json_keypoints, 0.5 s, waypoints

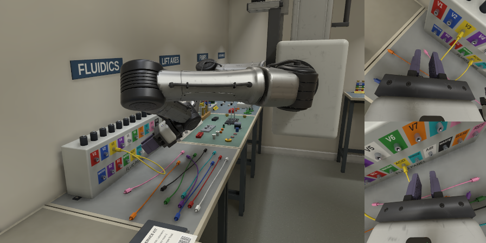R 547 -41 135, 79 -20 -58, -25 -97 -1, 22. L 487 199 180, 72 40 -57, 49 -87 1, 22. Base. Camera 52 976 494, 35 -90 -25, -93 -36 -2
{"right": {"points": [451.8, -16.9, 204.4, 552.2, -20.4, 135.5, 541.8, -61.1, 135.2]}, "left": {"points": [401.2, 151.6, 248.6, 497.5, 180.9, 179.9, 477.0, 217.5, 179.7]}, "base": [0.0, 0.0, 0.000]}

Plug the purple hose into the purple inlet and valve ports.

{"right": {"points": [419.5, -57.3, 194.8, 518.3, -83.1, 126.0, 489.6, -131.3, 125.6]}, "left": {"points": [366.5, 140.7, 241.0, 436.8, 215.2, 172.5, 387.2, 241.0, 172.4]}, "base": [0.0, -0.1, 0.000]}
